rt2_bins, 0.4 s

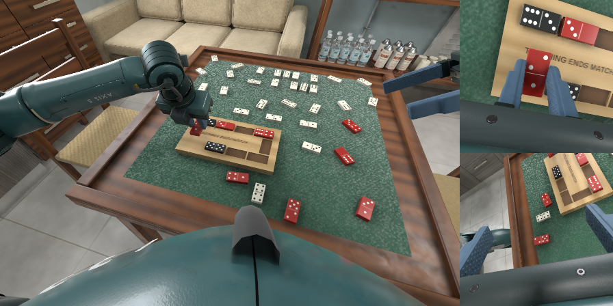R 390 -229 263, 6 85 -52, 92 -25 -29, 110. L 505 128 77, 36 -10 -93, -17 -98 4, 26. Base. Head 5 50. Camera 106 7 445, 64 6 -77, 9 -100 0

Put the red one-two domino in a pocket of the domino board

0 128 128 128 128 128 128 0 120 103 129 126 127 187 218 128 128 128 128 128
